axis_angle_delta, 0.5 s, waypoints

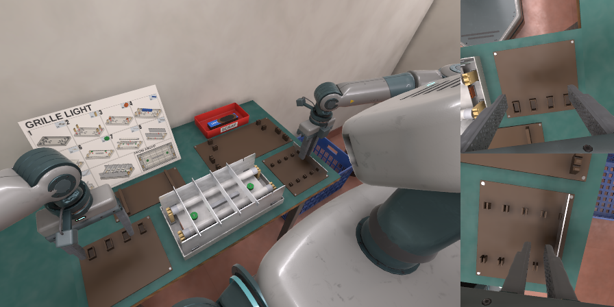R 433 -363 69, 0 1 -100, 3 -100 -1, 22. L 395 343 166, 0 0 -100, -3 100 0, 100. Base. Camera 54 221 734, 57 -37 -73, -51 -86 3

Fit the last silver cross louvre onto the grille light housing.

right position: 0.1 -4.1 -1.0; rotation: -0.76 0.14 -0.64 0.6
left position: 0.0 0.0 0.0
base: 0.0 0.1 0.0
